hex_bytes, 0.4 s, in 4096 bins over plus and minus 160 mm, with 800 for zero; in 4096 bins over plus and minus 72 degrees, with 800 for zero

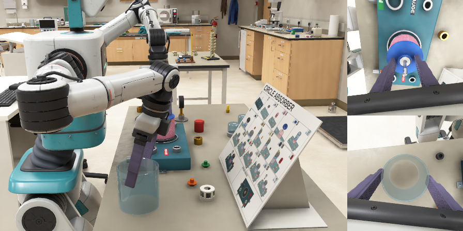R -96 404 846, -27 96 6, 22 0 98, 106. L -48 360 1239, 5 99 -13, 95 -1 30, 48. Base. Camera 506, 0 29 96, 100 1 0

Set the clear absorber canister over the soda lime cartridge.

92DAF04C58008008003A0800800800800800800A07800800800
